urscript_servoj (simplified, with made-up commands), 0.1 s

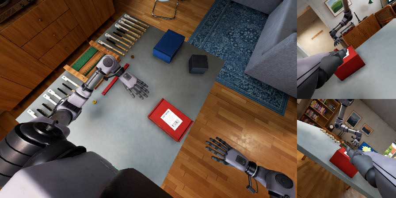R joints -10 54 99 117 -79 -90, 333 -336 829, 2 44 -90, 4 90 44, 29, tips 56 104 74, 30 143 97, 5 153 102, -20 145 97, -44 122 86. L joints 3 36 110 93 -95 -70, 379 253 861, -3 -31 -95, 8 95 -31, 30, tips 55 -104 74, 30 -144 97, 5 -153 102, -20 -145 97, -44 -122 85. Torso joints 598. Base. Camera 204 28 1523, 26 17 -95, 55 -84 0
right: servoj([-0.1748, 0.9478, 1.7282, 2.0364, -1.3837, -1.5674])
right: rq_move(177)
right: set_thumb([0.056, 0.104, 0.074])
right: set_index([0.030, 0.143, 0.097])
right: set_middle([0.005, 0.153, 0.102])
right: set_ring([-0.020, 0.145, 0.097])
right: set_little([-0.044, 0.122, 0.086])
left: servoj([0.0607, 0.6199, 1.9122, 1.6202, -1.6648, -1.2215])
left: rq_move(176)
left: set_thumb([0.055, -0.104, 0.074])
left: set_index([0.030, -0.144, 0.097])
left: set_middle([0.005, -0.153, 0.102])
left: set_ring([-0.020, -0.145, 0.097])
left: set_little([-0.044, -0.122, 0.085])
set_torso([0.598])
set_base([0.000, 0.000, 0.0000])

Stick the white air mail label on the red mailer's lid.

halt
